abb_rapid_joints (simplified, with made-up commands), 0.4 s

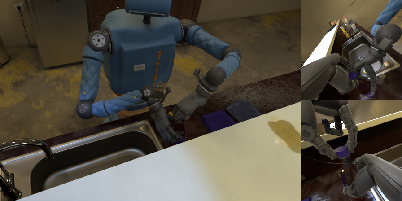R joints 55 27 -60 121 6 -80 121, 572 -30 117, 43 66 -61, 84 -54 0, 50, tips 17 13 124, 26 78 125, 6 80 125, -15 77 121. L joints 103 16 -78 76 102 -69 -20, 568 -31 219, -1 0 -100, -18 98 0, 21, tips 19 -29 123, 25 -67 124, 6 -66 124, -13 -42 56. Torso joints 274. Camera 1040 -462 923, -61 35 -71, 41 91 10
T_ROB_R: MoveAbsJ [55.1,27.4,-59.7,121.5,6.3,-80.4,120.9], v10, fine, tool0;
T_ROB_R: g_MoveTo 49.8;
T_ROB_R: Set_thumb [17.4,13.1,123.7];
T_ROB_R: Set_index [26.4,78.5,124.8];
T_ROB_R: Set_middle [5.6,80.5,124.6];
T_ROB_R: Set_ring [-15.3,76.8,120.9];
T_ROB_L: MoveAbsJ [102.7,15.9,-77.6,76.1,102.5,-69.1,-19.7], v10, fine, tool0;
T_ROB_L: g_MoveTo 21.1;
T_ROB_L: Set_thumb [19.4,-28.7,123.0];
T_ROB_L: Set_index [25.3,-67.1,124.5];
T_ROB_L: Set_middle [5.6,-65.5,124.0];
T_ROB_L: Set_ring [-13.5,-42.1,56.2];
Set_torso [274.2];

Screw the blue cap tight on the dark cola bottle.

T_ROB_R: MoveAbsJ [55.1,27.5,-59.6,121.4,6.5,-80.1,120.8], v10, fine, tool0;
T_ROB_R: g_MoveTo 34.8;
T_ROB_R: Set_thumb [17.4,41.1,117.7];
T_ROB_R: Set_index [27.4,64.8,122.9];
T_ROB_R: Set_middle [5.6,71.5,123.3];
T_ROB_R: Set_ring [-17.3,73.3,120.2];
T_ROB_L: MoveAbsJ [101.4,12.8,-74.8,69.1,107.5,-75.2,-34.7], v80, fine, tool0;
T_ROB_L: g_MoveTo 5.4;
T_ROB_L: Set_thumb [17.0,-54.2,113.8];
T_ROB_L: Set_index [24.4,-51.5,119.4];
T_ROB_L: Set_middle [5.6,-54.6,119.9];
T_ROB_L: Set_ring [-13.5,-43.2,56.2];
